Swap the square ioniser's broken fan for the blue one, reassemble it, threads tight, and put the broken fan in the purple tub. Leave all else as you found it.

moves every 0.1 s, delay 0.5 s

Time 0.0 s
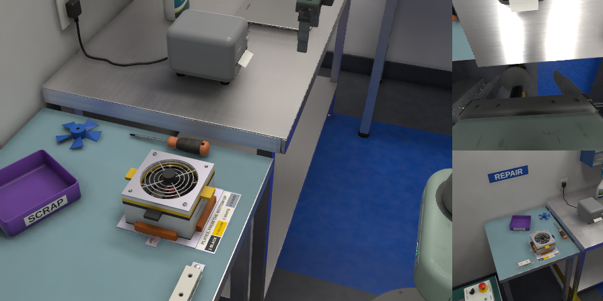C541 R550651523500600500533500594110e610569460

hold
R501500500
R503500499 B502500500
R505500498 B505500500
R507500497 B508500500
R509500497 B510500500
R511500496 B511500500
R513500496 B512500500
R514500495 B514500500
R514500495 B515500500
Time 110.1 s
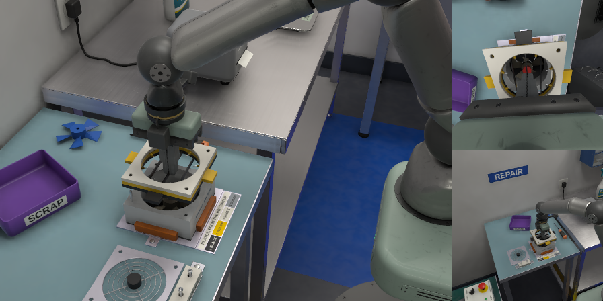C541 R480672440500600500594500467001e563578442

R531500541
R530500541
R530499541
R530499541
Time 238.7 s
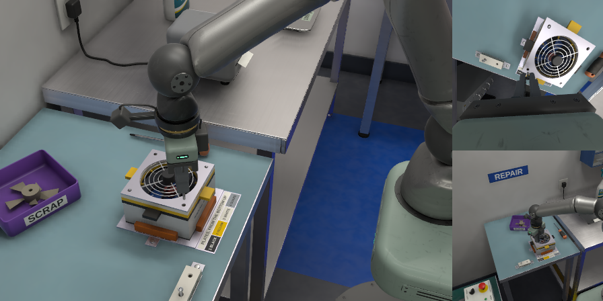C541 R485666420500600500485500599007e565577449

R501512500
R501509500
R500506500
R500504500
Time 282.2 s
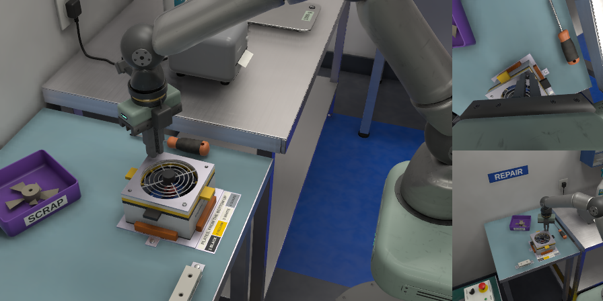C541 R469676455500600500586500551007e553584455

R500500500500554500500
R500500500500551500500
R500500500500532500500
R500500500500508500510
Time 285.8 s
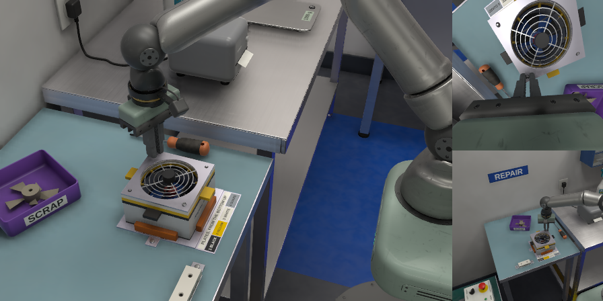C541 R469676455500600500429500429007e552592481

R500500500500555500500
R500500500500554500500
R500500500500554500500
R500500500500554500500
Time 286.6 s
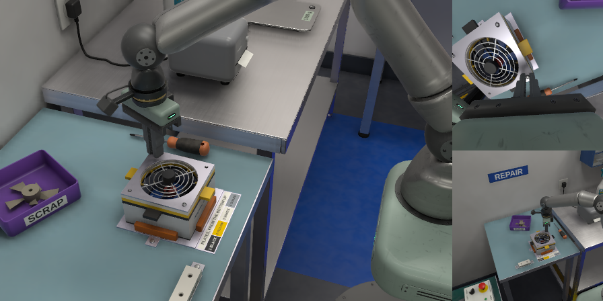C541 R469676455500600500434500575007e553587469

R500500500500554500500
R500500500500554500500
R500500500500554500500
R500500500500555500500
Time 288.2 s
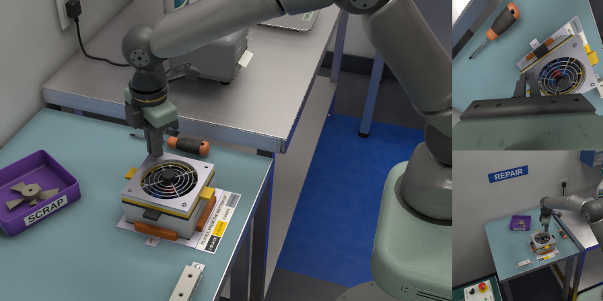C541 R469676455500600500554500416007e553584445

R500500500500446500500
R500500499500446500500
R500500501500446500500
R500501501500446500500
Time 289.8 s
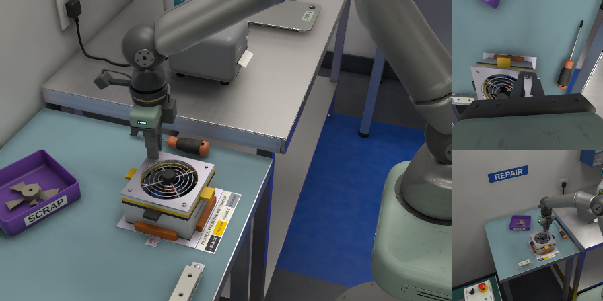C541 R469676455500600500496500600016e554585463

R500500500500446499500
R500500500500446500500
R500500500500446500500e499507518
R500500501500445500500
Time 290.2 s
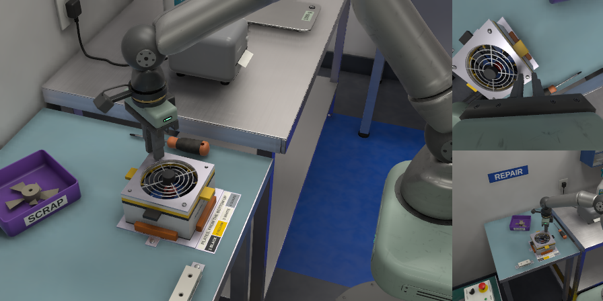C541 R469676455500600500423499564016e553587469

R500501500500446500500
R500500499500450500500
R500500500500468500500
R500500500500491500484
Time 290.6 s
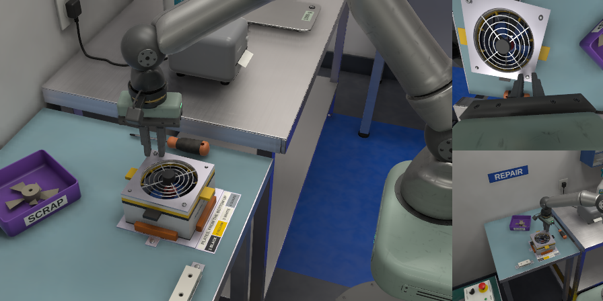C541 R469676455500600500400500497016e553588474

R500500500500520500500
R500500500500544500500
R500500500500553500500
R500500500500554500500
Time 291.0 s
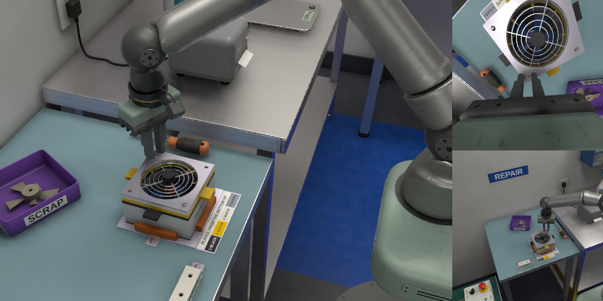C541 R469676455500600500430500428016e552592481

R500500500500555500500
R500500500500555500500
R500500500500554500500
R500500500500554500500e501496489
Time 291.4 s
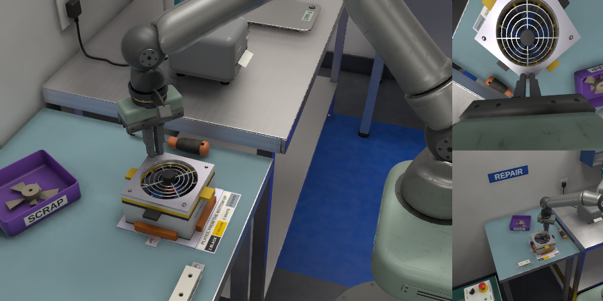C541 R469676455500600500404500470007e553590477

R500500500500554500500
R500500500500554500500
R500500500500555500500
R500500500500555500500
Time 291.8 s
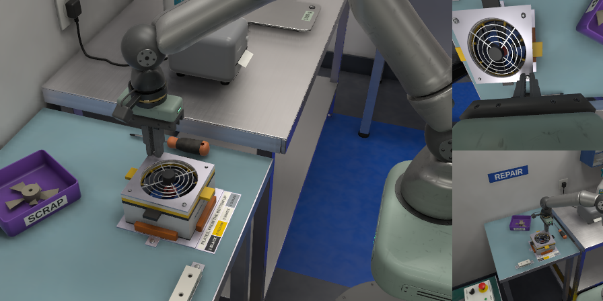C541 R469676455500600500409500542007e553588472

R500500500500555500500
R500500500500554500500
R500500500500554500500
R500500500500554500500
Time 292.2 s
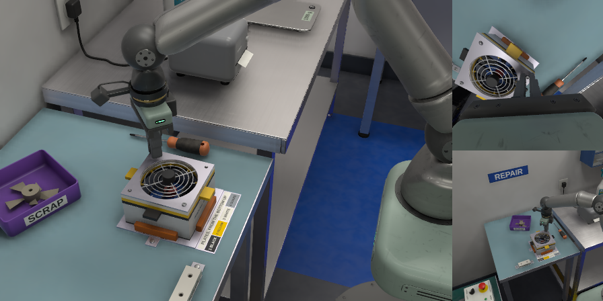C541 R469676455500600500480500598007e553585464

R500500500500554500500
R500500500500555500500
R500500500500555500500
R500500500500554500500
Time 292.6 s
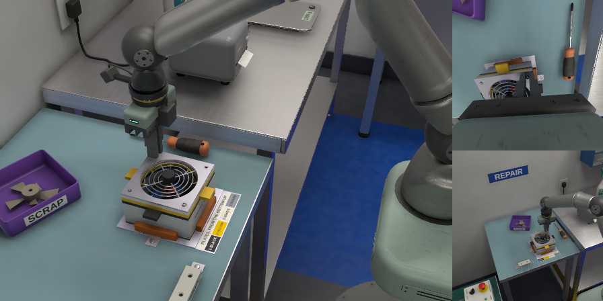C541 R469676455500600500551500586007e554584460

R500500500500554500500e499501491
R500500500500555500500
R500500500500555500500
R500500500500550500500
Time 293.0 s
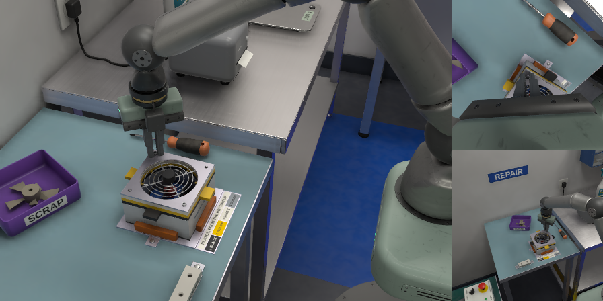C541 R469676455500600500598500520007e554584454

R500500500500531500500
R500500500500511500500
hold
hold
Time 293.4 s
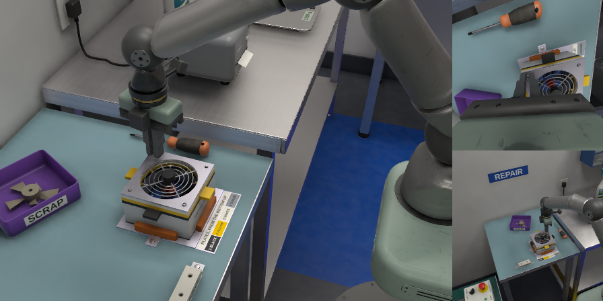C541 R469676455500600500574500433007e553584448

R500500500500477500510
R500500500500453500509
R500500500500446500500
R500500500500446500500
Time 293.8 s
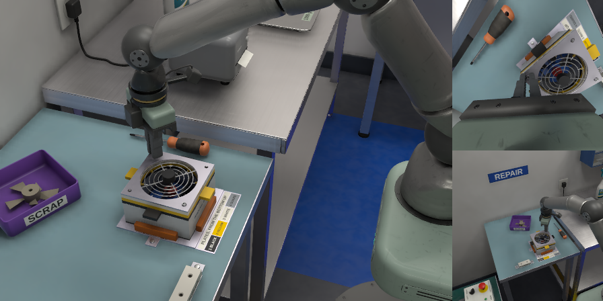C541 R469676455500600500553500415007e553584446

R500500500500446500500
R500500500500446500500
R500500500500446500500
R500500500500445500500
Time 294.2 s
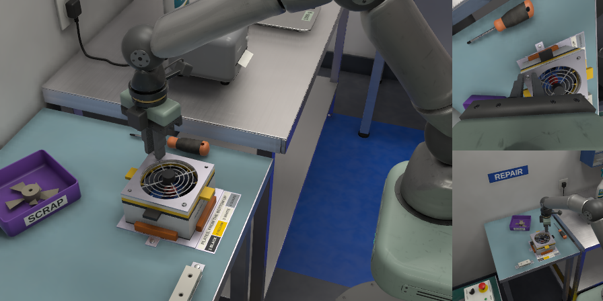C541 R469676455500600500590500456016e553584449

R500500500500445500500
R500500500500446500500e499502516
R500500500500446500500
R500500501500446500500
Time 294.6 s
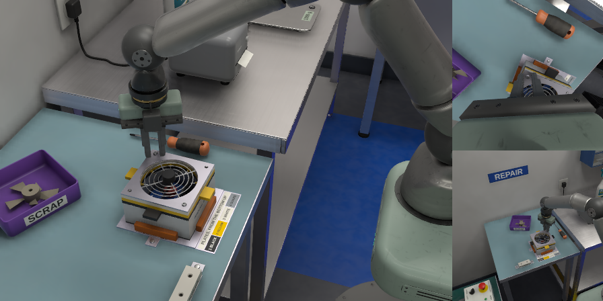C541 R469676455500600500593500536016e554584454

R500500500501446500500
R500500500501446500500
R501500500500446499500
R500500500500446499500
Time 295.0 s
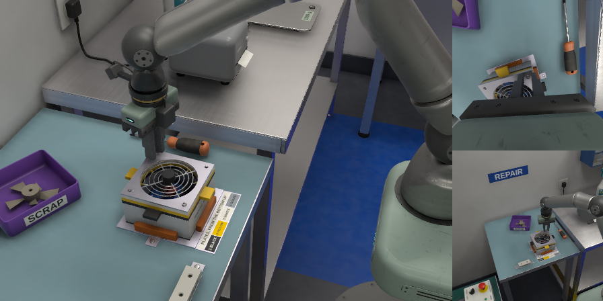C541 R469676455500600500545500589016e554585459

R500500500500446500500
R500500500500446500500
R500500500500445500500
R500500499500445500500e499507518
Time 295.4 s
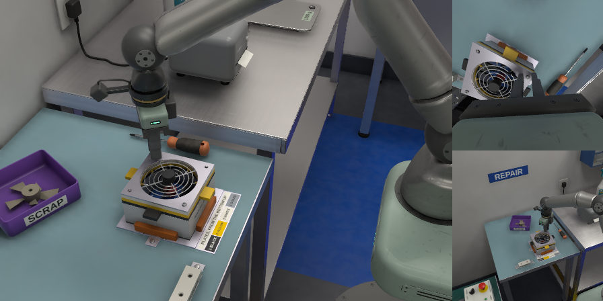C541 R469676455500600500465500594016e554585465

R500500500500446500500
R500501501500446500500
R500500500500446500500
R500500500500450500500
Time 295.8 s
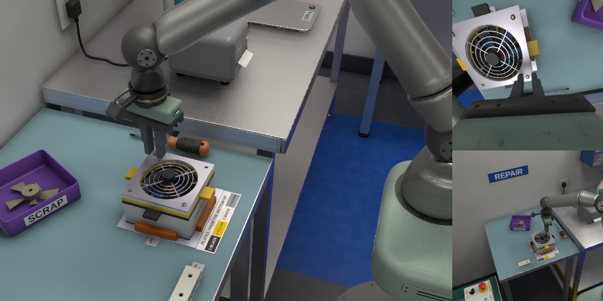C541 R469676455500600500407500537016e553587471

R500500500500468500500
R500500499500492500484
R500500500500520500500
R500500500500543500500
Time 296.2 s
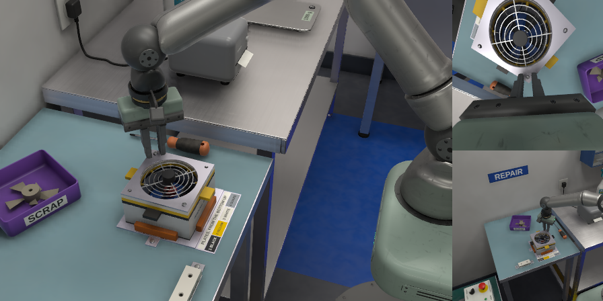C541 R469676455500600500410500456016e553590478

R500500500500554500500
R500500500500555500500
R500500500500554500500
R500500500500554500500
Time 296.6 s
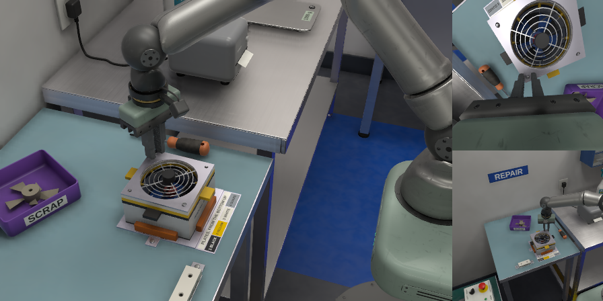C541 R469676455500600500429500430008e552592481

R500500500500555500500
R500500500500555500500e501496489
R500500500500554500500
R500500500500554500500
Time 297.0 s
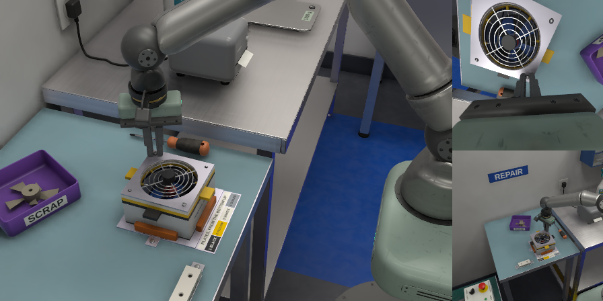C541 R469676455500600500401500512007e553588473

R500500500500554500500
R500500500500554500500
R500500500500555500500
R500500500500555500500
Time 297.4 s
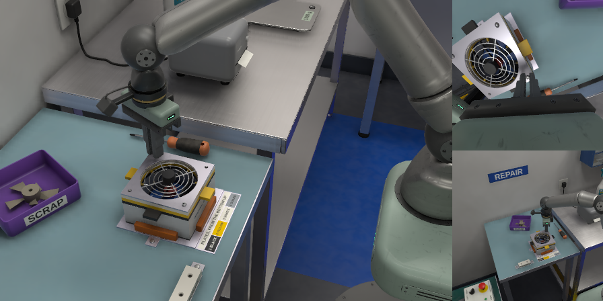C541 R469676455500600500434500575007e553587469

R500500500500555500500
R500500500500554500500
R500500500500554500500
R500500500500554500500
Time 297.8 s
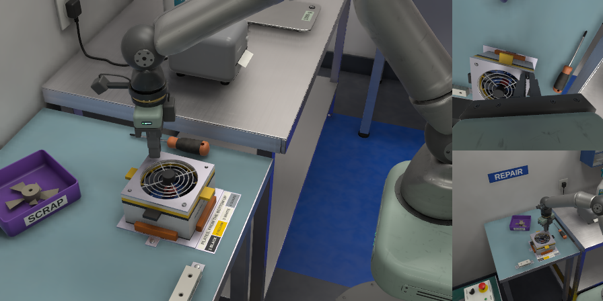C541 R469676455500600500511500599007e553585463

R500500500500554500500
R500500500500554500500
R500500500500554500500
R500500500500555500500e499501491
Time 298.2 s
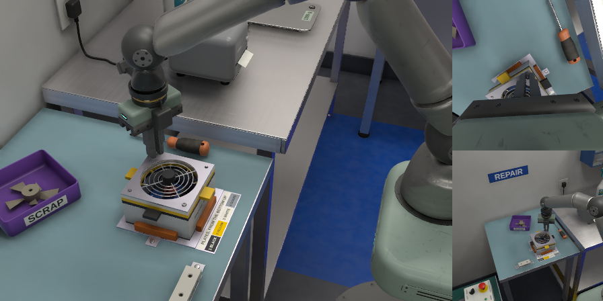C541 R469676455500600500587500549007e554584455

R500500500500555500500
R500500500500551500500
R500500500500531500500
R500500500500510500500
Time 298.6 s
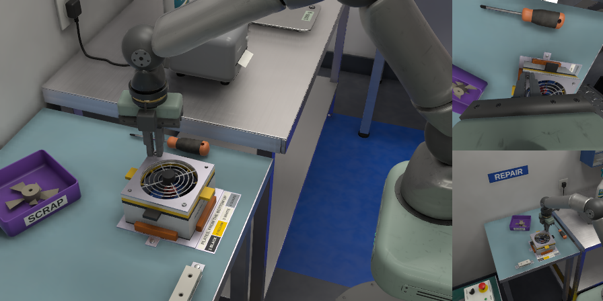C541 R469677455500600500595500469007e553584450

hold
hold
R500500500500477500510
R500500500500454500509
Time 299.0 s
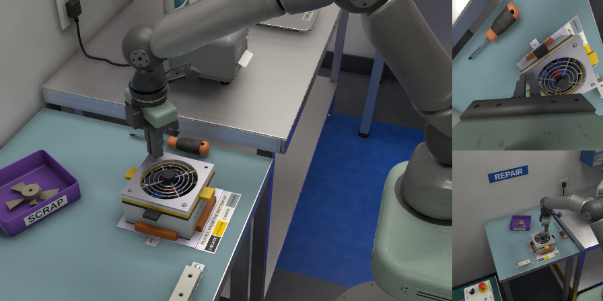C541 R469677455500600500556500417007e553584446

R500500500500446500500
R500500500500446500500
R500500500500446500500
R500500500500446500500
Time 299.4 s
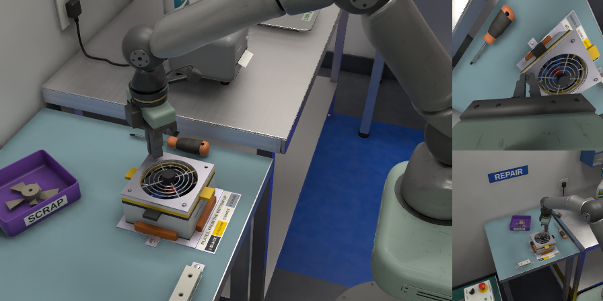C541 R469677455500600500557500418007e553584446

R500500500500446500500
R500500500500446500500
R500500500500446500500
R500500500500445500500
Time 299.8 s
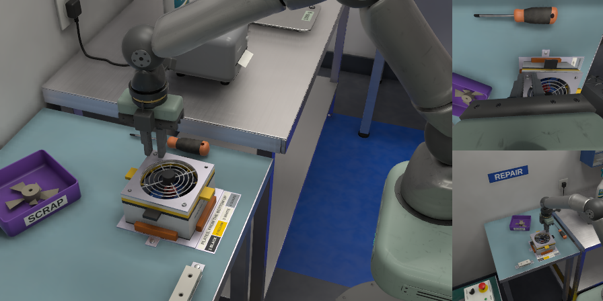C541 R469677455500600500599500485016e554584451

R500500500500445500500e499502516
R500500500500446500500
R500500500500446500500
R500500499501446500500
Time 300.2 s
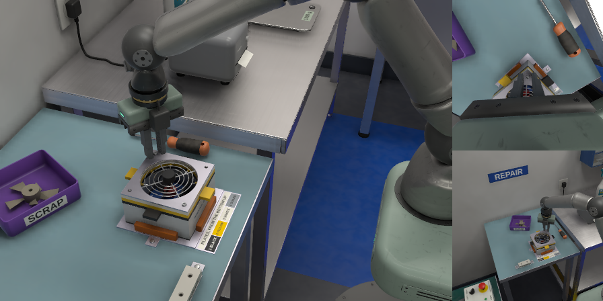C541 R469676455500600500578500563016e554584456

R500500500500446500500
R500500500500446500500
R500500501500446500500
R500500500500446500500
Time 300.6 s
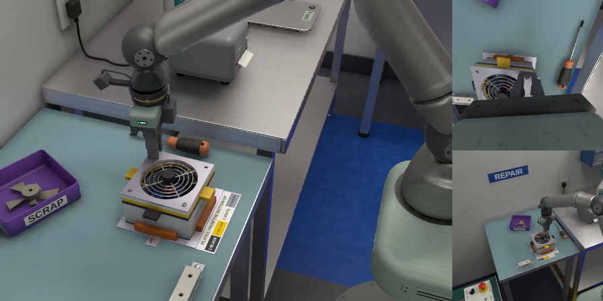C541 R469677455500600500506500600016e554585462

R500501500500446500500
R500501500500446500500e498507517
R500500500500445500500
R500500500500449500500
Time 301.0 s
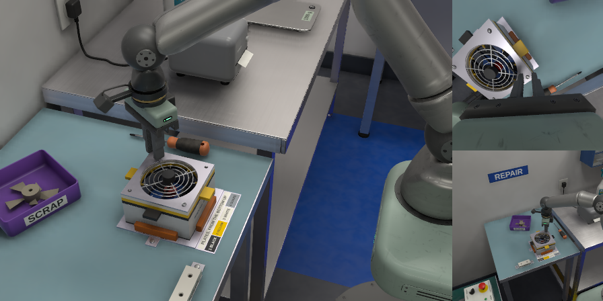C541 R469676455500600500423500564016e553587469

R500500499500468500500
R500500500500492500484
R500500500500521500500
R500500500500543500500
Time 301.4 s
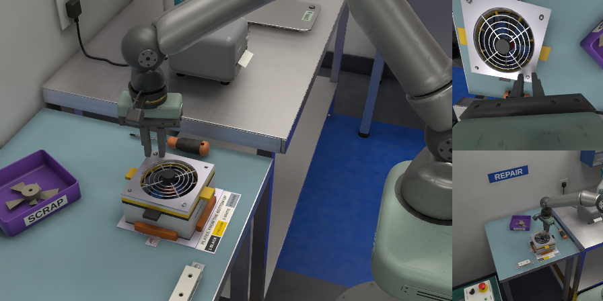C541 R469677455500600500400500497016e553589474

R500500500500553500500
R500500500500555500500
R500500500500555500500
R500500500500554500500
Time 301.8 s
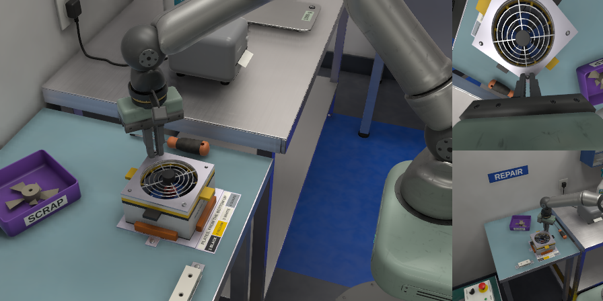C541 R469677455500600500407500465007e552591478

R500500500500554500500
R500500500500555500500e500497489
R500500500500555500500
R500500500500554500500
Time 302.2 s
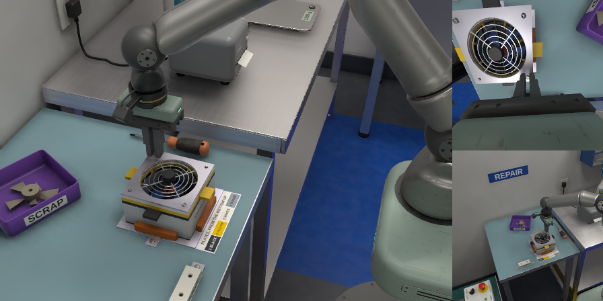C541 R469677455500600500409500542007e553588472

R500500500500554499500
R500500500500555500500
R500500500500555500500
R500500500500555500500
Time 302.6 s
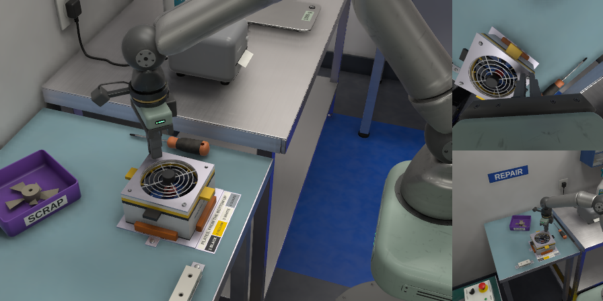C541 R469677455500600500470500595007e553586466

R500500500500555500500
R500500500500555500500
R500500500500554500500
R500500500500555500500
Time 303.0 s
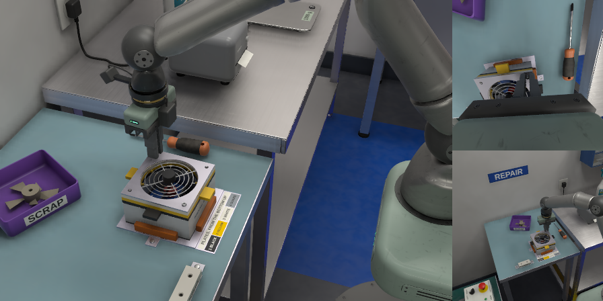C541 R469677455500600500559500581007e553585458

R500500500500555500500
R500500500500555500500
R500500500500555500500e499501491
R500500500500552500500
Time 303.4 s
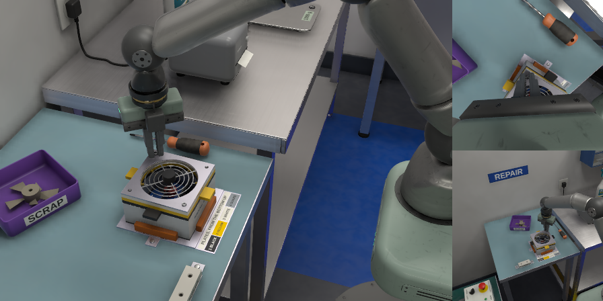C541 R470677455500600500599500511007e553584453

R500500500500532500500
R500500500500511500500
R500500500500502500500
hold
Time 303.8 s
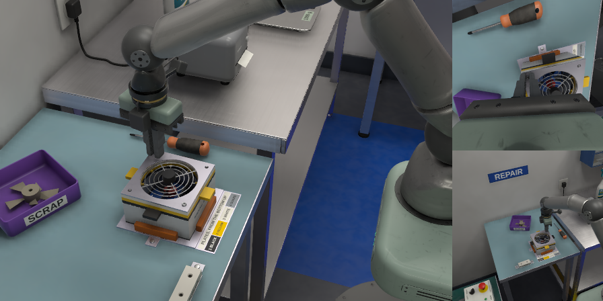C541 R470677455500600500581500442007e553584448

R500500500500496500510
R500500500500477500509
R500500500500457500500
R500500500500448500500
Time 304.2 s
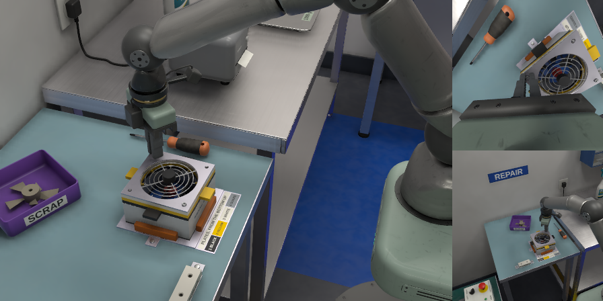C541 R470677455500600500553500415007e553584446

R500500500500446500500
R500500500500445500500
R500500500500445500500
R500500500500446500500
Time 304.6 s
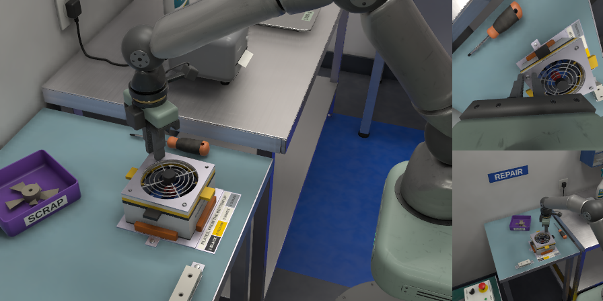C541 R470677455500600500578500438016e553584448

R500500500500446500500
R500500500500446500500
R500500500500446499500
R500500500500446499500
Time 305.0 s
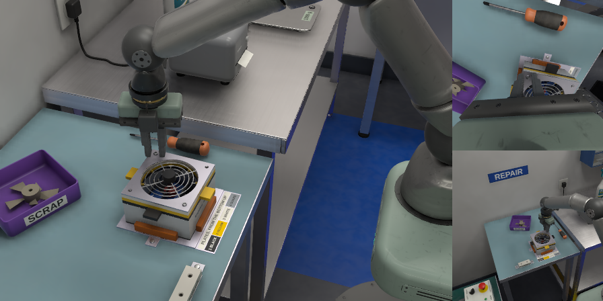C541 R470677455500600500600500506016e553584452

R500500500500445500500e500503516
R500500500500445500500
R500500500500446500500
R500500499500446500500
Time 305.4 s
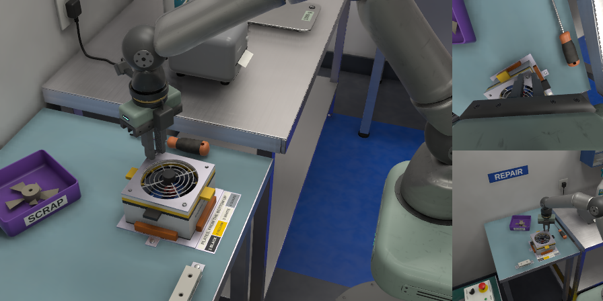C541 R470677455500600500563500578016e554584457

R500500500500446500500
R500500500500446500500
R500500500500446500500
R500500500500446500500
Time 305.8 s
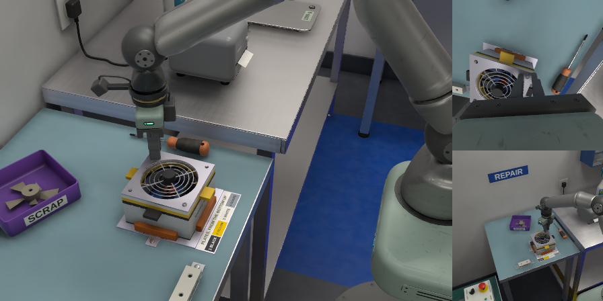C541 R469677455500600500485500599016e554586463

R500501500500446500500
R500500500500446500500e498507518
R500500500500449500500
R500500501500468500500
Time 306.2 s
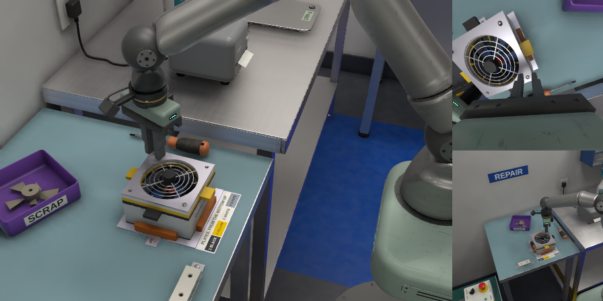C541 R469676455500600500417500555016e553587469

R500500500500492500484
R500500500500520500500
R500500500500543500500
R500500500500553500500
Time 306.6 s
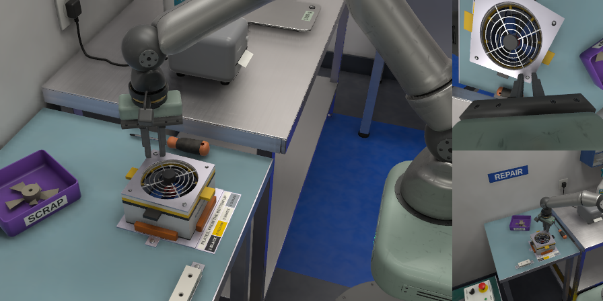C541 R469677455500600500405500468016e553590478

R500500500500555500500
R500500500500555500500
R500500500500554500500
R500500500500554500500
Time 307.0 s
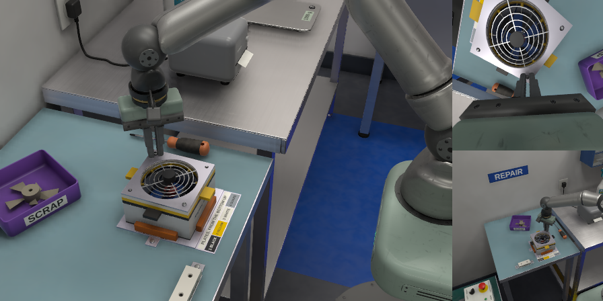C541 R469677455500600500402500481007e553590477

R500500500500555500500
R500500500500555500500
R500500500500554500500
R500500500500555500500e499499490
